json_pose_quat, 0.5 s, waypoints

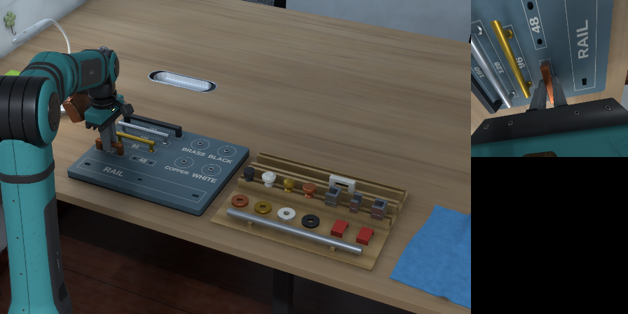R 698 135 797, 0 0 -100, -99 16 0, 13. Camera -801 -661 1935, 78 24 -58, 28 -96 -2
{"arm": {"position": [0.698, 0.135, 0.797], "rotation": [0.001, -0.646, 0.763, -0.003], "gripper": 0.013}}

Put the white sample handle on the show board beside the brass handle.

{"arm": {"position": [0.698, 0.135, 0.793], "rotation": [-0.001, -0.646, 0.763, -0.002], "gripper": 0.026}}
